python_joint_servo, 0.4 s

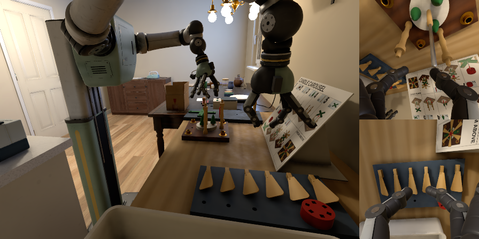R joints 118 49 -131 77 -70 29 128, 595 -411 203, 3 15 -99, 98 -20 0, 21, tips 0 -20 145, 23 100 132, 0 19 147, -23 99 132. L joints 96 24 -90 112 -71 -8 39, 508 -34 211, 24 -31 -92, 76 65 -2, 36, tips 0 28 145, 23 -102 130, 0 -26 147, -23 -102 130. Torso joints 746. Base. Camera 389 -868 371, -4 95 -32, 100 3 -5
right.servo_j([2.066, 0.857, -2.282, 1.350, -1.226, 0.498, 2.236])
right.gripper.move(0.021)
right.move_thumb(0.000, -0.020, 0.145)
right.move_index(0.023, 0.100, 0.132)
right.move_middle(0.000, 0.019, 0.147)
right.move_ring(-0.023, 0.099, 0.132)
left.servo_j([1.677, 0.412, -1.572, 1.952, -1.240, -0.135, 0.672])
left.gripper.move(0.036)
left.move_thumb(0.000, 0.028, 0.145)
left.move_index(0.023, -0.102, 0.130)
left.move_middle(0.000, -0.026, 0.147)
left.move_ring(-0.023, -0.102, 0.130)
torso.move(0.746)
base.move(0.000, 0.000, 0.000)

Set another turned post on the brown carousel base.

right.servo_j([2.070, 0.857, -2.282, 1.349, -1.228, 0.500, 2.234])
right.move_thumb(0.000, -0.021, 0.145)
right.move_index(0.023, 0.103, 0.129)
right.move_middle(0.000, 0.018, 0.147)
right.move_ring(-0.023, 0.103, 0.129)
left.servo_j([1.699, 0.477, -1.597, 1.836, -1.270, -0.164, 0.786])
left.move_index(0.023, -0.103, 0.129)
left.move_middle(0.000, -0.026, 0.146)
left.move_ring(-0.023, -0.103, 0.129)
torso.move(0.745)
